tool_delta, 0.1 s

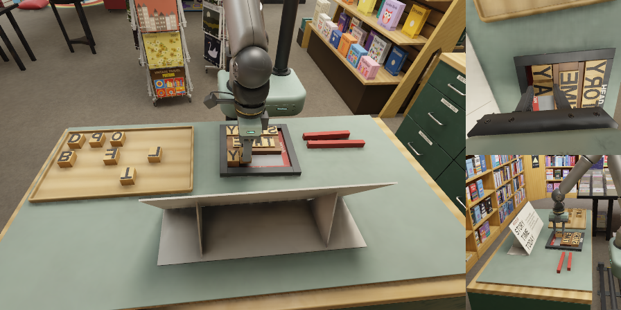R 43 441 472, 0 100 0, -4 0 100, 39. Camera 498, 1 70 72, 100 -2 0

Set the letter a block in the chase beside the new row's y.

R500500508500500500491
